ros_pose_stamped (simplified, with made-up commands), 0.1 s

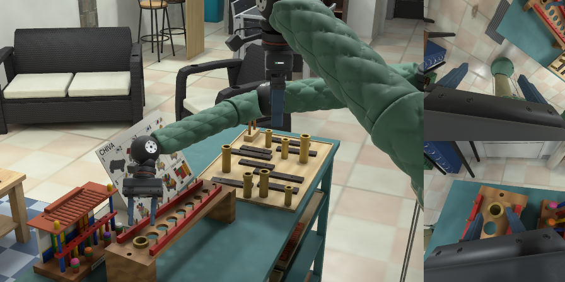R 932 35 183, -4 67 -74, 100 5 0, 50. L 590 319 635, 0 0 -100, 0 -100 0, 110. Base. Camera 644 1303 1003, 6 -91 -41, -100 -7 0
right_pose: {position: {x: 0.9317, y: 0.0348, z: 0.1829}, orientation: {x: -0.642, y: -0.677, z: -0.248, w: 0.262}}
right_gripper: {position: 0.0499}
left_pose: {position: {x: 0.5902, y: 0.3186, z: 0.6350}, orientation: {x: -1.000, y: 0.000, z: 0.001, w: 0.001}}
left_gripper: {position: 0.1100}
base: {forward: 0.0000, left: 0.0000, turn_left: 0.000}

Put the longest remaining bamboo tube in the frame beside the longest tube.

right_pose: {position: {x: 0.9206, y: 0.0138, z: 0.2157}, orientation: {x: -0.655, y: -0.673, z: -0.240, w: 0.246}}
right_gripper: {position: 0.0549}
left_pose: {position: {x: 0.5894, y: 0.3190, z: 0.6352}, orientation: {x: -1.000, y: 0.000, z: 0.001, w: 0.001}}
